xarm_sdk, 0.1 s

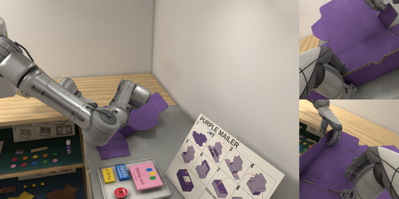R 568 -124 96, -23 7 -97, 29 96 -1, 24, tips 15 31 133, 25 71 135, 6 71 135, -12 72 132. L 487 93 22, -2 -17 -99, -98 19 -1, 0, tips 17 -41 133, 22 -54 133, 5 -55 133, -12 -57 130. Base. Camera 5 -1250 817, 49 76 -43, 85 -52 3
right.set_servo_cartesian([567.8, -123.7, 96.3, -179.7, -14.0, 162.9])
right.set_gripper_position(199)
right.move_thumb(15.3, 30.5, 133.4)
right.move_index(25.0, 71.0, 135.1)
right.move_middle(6.4, 71.0, 135.2)
right.move_ring(-11.9, 71.6, 131.9)
left.set_servo_cartesian([486.7, 93.2, 22.3, -179.5, -9.8, -101.1])
left.set_gripper_position(0)
left.move_thumb(17.1, -41.2, 133.1)
left.move_index(21.9, -53.5, 133.0)
left.move_middle(5.2, -55.5, 132.5)
left.move_ring(-11.6, -56.9, 130.3)
base.move(0.0, 0.0, 0.0)

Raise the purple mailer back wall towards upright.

right.set_servo_cartesian([569.1, -125.6, 122.6, -179.5, -9.1, 159.7])
right.set_gripper_position(250)
right.move_thumb(14.7, 27.4, 133.9)
right.move_index(24.8, 74.1, 135.2)
right.move_middle(6.4, 73.5, 135.1)
right.move_ring(-11.4, 74.0, 131.5)
left.set_servo_cartesian([486.4, 94.1, 12.6, -180.0, -9.8, -100.7])
left.move_thumb(21.3, -76.1, 115.6)
left.move_index(21.0, -37.8, 125.0)
left.move_middle(5.6, -49.0, 130.4)
left.move_ring(-11.3, -53.7, 128.8)
base.move(-0.1, -0.1, 0.0)
